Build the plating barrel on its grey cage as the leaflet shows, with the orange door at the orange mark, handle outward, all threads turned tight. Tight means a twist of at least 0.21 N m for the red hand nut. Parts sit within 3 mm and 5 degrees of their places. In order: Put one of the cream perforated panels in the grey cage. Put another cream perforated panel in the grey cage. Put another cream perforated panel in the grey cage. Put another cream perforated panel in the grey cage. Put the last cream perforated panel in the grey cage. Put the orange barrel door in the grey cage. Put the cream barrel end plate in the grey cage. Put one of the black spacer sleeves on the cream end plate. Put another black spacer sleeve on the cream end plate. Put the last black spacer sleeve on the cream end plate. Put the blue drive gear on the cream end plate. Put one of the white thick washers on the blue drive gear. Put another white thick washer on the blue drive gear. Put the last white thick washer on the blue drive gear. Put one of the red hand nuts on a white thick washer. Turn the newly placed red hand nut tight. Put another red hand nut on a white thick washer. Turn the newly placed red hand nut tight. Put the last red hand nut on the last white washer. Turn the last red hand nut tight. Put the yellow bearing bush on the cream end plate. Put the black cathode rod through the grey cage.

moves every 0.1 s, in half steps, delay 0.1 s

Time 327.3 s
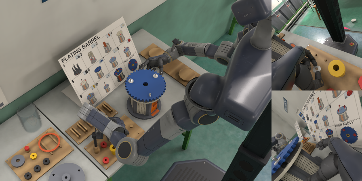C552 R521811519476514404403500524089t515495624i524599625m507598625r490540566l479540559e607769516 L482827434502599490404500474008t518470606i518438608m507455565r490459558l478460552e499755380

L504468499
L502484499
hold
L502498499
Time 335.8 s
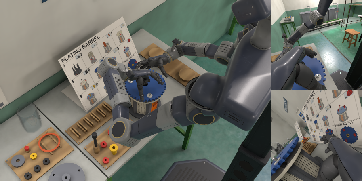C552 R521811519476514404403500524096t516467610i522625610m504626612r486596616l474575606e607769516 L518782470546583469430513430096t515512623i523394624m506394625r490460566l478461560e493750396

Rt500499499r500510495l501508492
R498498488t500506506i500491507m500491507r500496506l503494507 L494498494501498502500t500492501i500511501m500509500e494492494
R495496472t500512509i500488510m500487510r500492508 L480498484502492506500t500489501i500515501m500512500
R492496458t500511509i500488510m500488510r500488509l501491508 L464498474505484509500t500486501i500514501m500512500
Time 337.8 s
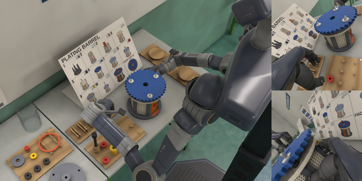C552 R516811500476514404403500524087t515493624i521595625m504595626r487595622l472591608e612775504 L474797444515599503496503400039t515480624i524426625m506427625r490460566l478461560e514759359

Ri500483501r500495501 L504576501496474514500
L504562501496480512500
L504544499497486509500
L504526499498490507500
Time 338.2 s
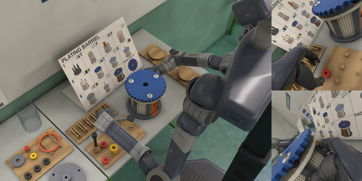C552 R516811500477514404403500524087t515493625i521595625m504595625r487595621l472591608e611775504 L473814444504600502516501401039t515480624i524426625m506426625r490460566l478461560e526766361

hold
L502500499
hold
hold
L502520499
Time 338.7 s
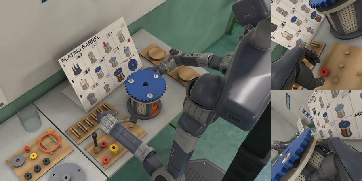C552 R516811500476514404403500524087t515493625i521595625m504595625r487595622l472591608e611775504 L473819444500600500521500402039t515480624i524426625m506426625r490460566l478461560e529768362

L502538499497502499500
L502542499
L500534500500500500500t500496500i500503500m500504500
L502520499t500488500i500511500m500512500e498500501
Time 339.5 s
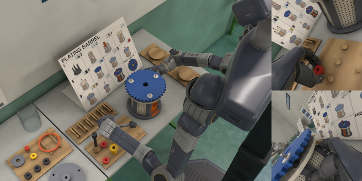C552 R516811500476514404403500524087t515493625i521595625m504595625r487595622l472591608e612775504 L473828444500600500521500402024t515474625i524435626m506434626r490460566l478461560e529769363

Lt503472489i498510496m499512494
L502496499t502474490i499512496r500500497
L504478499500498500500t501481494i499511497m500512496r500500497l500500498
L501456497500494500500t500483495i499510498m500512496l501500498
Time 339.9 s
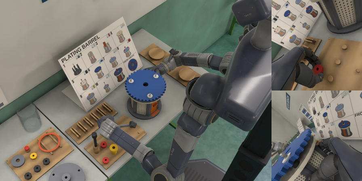C552 R516811500476514404403500524087t515493625i521595625m504595625r487595622l472591608e612775504 L473828444500600500521500402022t516470623i524434625m506433625r490460563l479461557e529769363

Rt501533502i499483501m500492500r501496500 L501430497500488500500r500500497l501499498
L502412499500482500500r500500497l500499498
L503402501500478500500t500480493l500500498
L504398505500478500500t501476492i498510497m500513495r500499497l500500498
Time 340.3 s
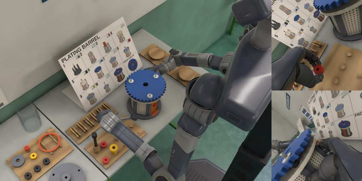C552 R516811500476514404403500524087t515493625i521595625m504595625r487595622l472591608e612775504 L473817444500600500527500404022t516471624i524435625m506434625r491460560l479460555e530768362

L513402519500476500500t501474490i498512496m500514494l500499498
L521412539500472500500t502473490i498513496m500515494
L531432561500470500500r499499499l500499499e456498538
L539452578500472500500l500499499e450498552
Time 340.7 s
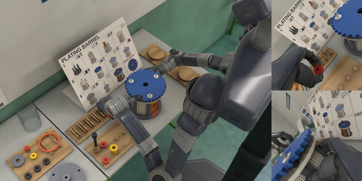C552 R516811500476514404403500524087t515494625i520595625m504595626r488595621l472591608e611775504 L475793449500600500547500412022t515471624i524435625m506434625r491459557l479459552e526768364

L545470586500474500500e450500565
L547482590500474500500i498512496r500498499e451498575
L547486590500476500500e452494583
L547486590500476500500e454488591
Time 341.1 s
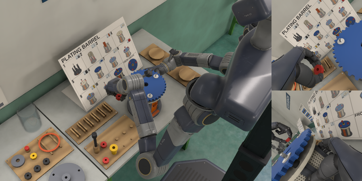C552 R516811500476513404403500524087t515494625i520595625m504595626r488595621l472591608e612775504 L483786464500600500562500421022t515471624i524435625m507434625r490459556l478458551e515767377

L545486586502478499500e459482594
L541488579502480499500e471480590
L533490561500484500500e482482571
L523494539501490502500t501475491i499511496m499514494e489486550
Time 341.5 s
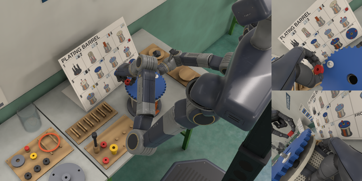C552 R516811500477513404403500524087t515494625i520595625m504595626r488595621l472591608e612775504 L493783486501600499576499435022t515471624i523435625m507434625r490457556l478458551e506764397

L512496517503496501500t500481494i499508498m499511496
L505498503
hold
L502500499500500500500
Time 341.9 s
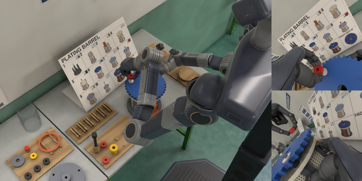C552 R516811500476513404403500524087t515494625i520595625m504595626r488595621l472591608e612775504 L496782491500600500579500439022t515471624i524435625m506434625r490457556l478458551e505762403

L502500499
hold
L501504497501500502500
L504510499499500504500
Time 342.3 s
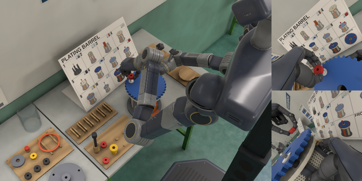C552 R516811500477513404403500524087t515494625i520595625m504595626r488595621l472591608e612775504 L496782491500600500579500439022t515471624i524435625m506434625r490457556l478458551e505762404

Rt502532502r500495501 L504510499
L502508499
L499508498
L499508498
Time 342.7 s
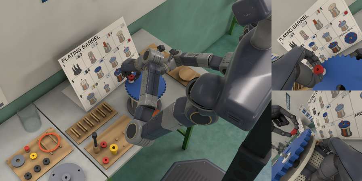C552 R516811500476513404403500524087t515494625i520595625m504595626r487595622l472591608e612775504 L496784492498600500579501439022t515471624i524435625m506434625r490457556l478458551e506763403

L501504497
hold
hold
hold
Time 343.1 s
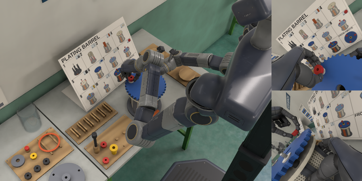C552 R516811500476513404403500524087t515494625i520595625m504595626r487595622l472591608e612775504 L496786491498600500579501439022t515471624i524435625m506434625r490457556l478458551e506764403

L502504499503500501500
L501506497503506503500t501482495
L501504497501540502500t501484495i499507498m500510496
L501500497500578500500e479486444
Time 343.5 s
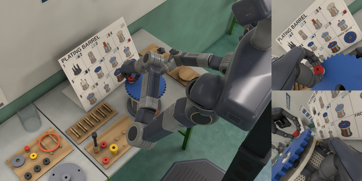C552 R516811500476513404403500524087t515494625i520595625m504595626r487595622l472591608e612775504 L496787492497600501575503434022t515471624i524435625m506434626r490457556l478458551e507764401

L501500496499596498500t500485496i499506498
L501500496499600498500t500483495i499507498
L501500497499600498500t500481494i499509497m500512495
L501500497499600498500t500480493
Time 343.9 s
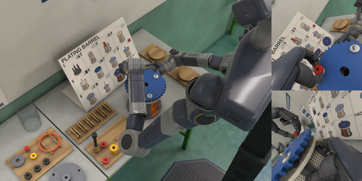C552 R516811500476514404403500524087t515493625i520595625m504595626r487595622l472591608e612775504 L496787491498600501514501401022t515471624i524435625m506434625r490457556l478458551e501759391

L499500498501598497500t501479493m499513495
L501500497499598498500i498509497
L502500499500600500500
L502500499500600500500
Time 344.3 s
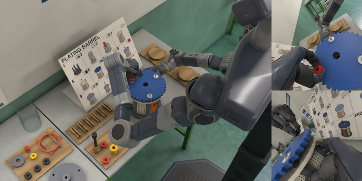C552 R516811500476514404403500524087t515494625i520595625m504595626r487595622l472591608e612775504 L496787491500600501444501417022t515471624i524435625m505434625r490457556l478458551e492749394

L502500499500600500500
L502500499498600501500t500478492e490442602
L502498499498600501500
Rt501531502i500482501r500496500 L502500499500600500500
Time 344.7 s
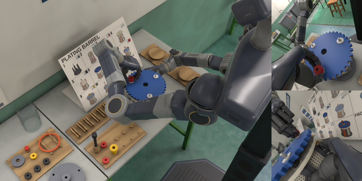C552 R516811500476514404403500524087t515493625i520595625m504595626r487595622l472591608e612775503 L496787491500600501405501469022t515471624i523435625m505434625r490457556l478458551e488739413

L502500499500600500500t500480494i499508498
L504498499501600502500t500478492i499510497e538454595
L504498499501600502500
L504500499499594503500t500483495i499507498m500509496
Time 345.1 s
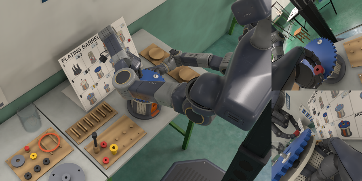C552 R516811500476513404403500524087t515493625i521595625m504595626r487595621l472591608e612775503 L496787491501600500409501542022t515472624i524436625m505435625r490457556l478458551e493729434

L504498499499564503500t500494499i499502500m500503499e528476539
L503498497501530502500t500501500i500499500m500499500
L501500497501512502500t499502500i500498500m500497500
Lt499503500i500497500m500496500
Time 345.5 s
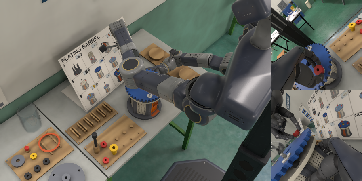C552 R516811500476513404403500524087t515493625i521595625m504595626r487595621l472591608e612775503 L496787492501600500440500580025t517474624i524434625m505434625r490457556l478458551e499724443

Lt499503500i500496500m500496500
Lt499503500m500497500
L501500496500492500500m500498500r500502502l500501502
L503500495500454500500i500499500m501499500r500501504l501502503
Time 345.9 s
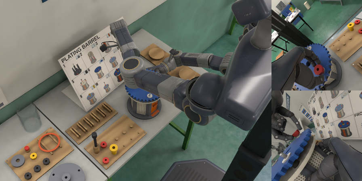C552 R516811500476513404403500524087t515493625i521595625m504595626r487595621l472591608e612775503 L496787492500600500441500581031t516476624i524431625m505430625r490457556l478458551e499724444

L503500497500416500500i500499500r500503505l501502506e470518453
L501498496500398500500r500501506l500501504
L499498496500394500500i500499500l500500503
L501498496500394500500r500500504l500500502e462542399
